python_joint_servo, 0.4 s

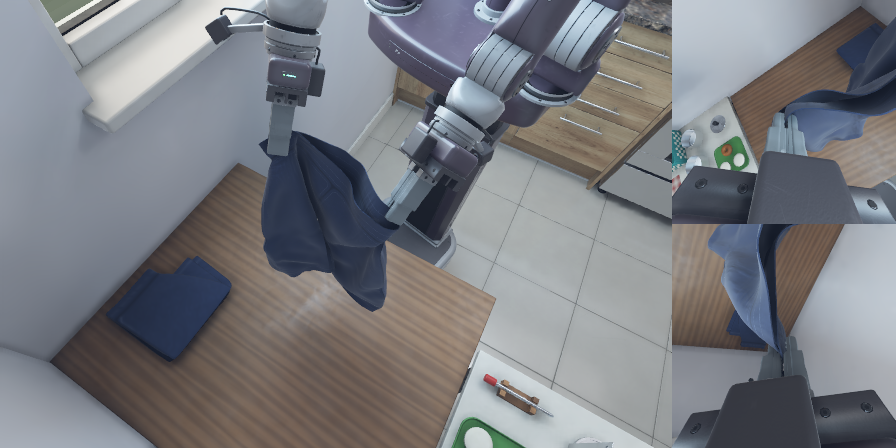R joints -20 25 6 87 0 35 -118, 565 -1 538, 42 16 -89, 58 71 40, 7. L joints -2 -4 36 113 3 -11 -36, 509 176 490, 72 -1 -69, -40 -83 -40, 2. Torso joints 928. Base. Camera 790 308 957, -38 -33 -86, -69 73 3
right.servo_j([-0.354, 0.440, 0.103, 1.512, 0.007, 0.616, -2.063])
right.gripper.move(0.007)
left.servo_j([-0.035, -0.076, 0.634, 1.967, 0.058, -0.189, -0.630])
left.gripper.move(0.002)
torso.move(0.928)
base.move(0.000, 0.000, 0.000)

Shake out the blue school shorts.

right.servo_j([-0.343, 0.412, 0.187, 1.482, 0.002, 0.618, -1.955])
left.servo_j([-0.032, 0.052, 0.404, 2.008, 0.050, 0.016, -0.796])
left.gripper.move(0.000)
torso.move(0.933)
